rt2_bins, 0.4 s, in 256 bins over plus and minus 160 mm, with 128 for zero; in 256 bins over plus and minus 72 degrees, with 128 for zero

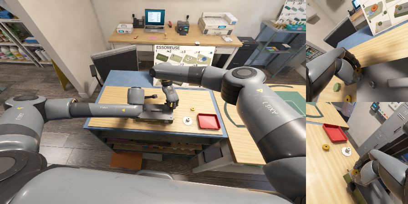R 534 -65 85, -1 1 -100, -88 -47 0, 17, tips 18 30 124, 25 63 124, 6 63 125, -14 43 56. L 526 137 84, 0 -1 -100, -92 -40 0, 17, tips 17 -29 123, 25 -62 124, 6 -62 125, -14 -42 56. Base. Head 6 53. Camera 126 7 643, 60 6 -80, 10 -99 0

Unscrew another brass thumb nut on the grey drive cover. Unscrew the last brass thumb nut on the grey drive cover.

0 128 128 128 128 128 135 249 128 128 128 128 128 128 128 128 128 128 128 128 128 128 128 128 128 136 249 128 128 128 128 128 128 128 128 128 128 128 128 128 128 128 128 128
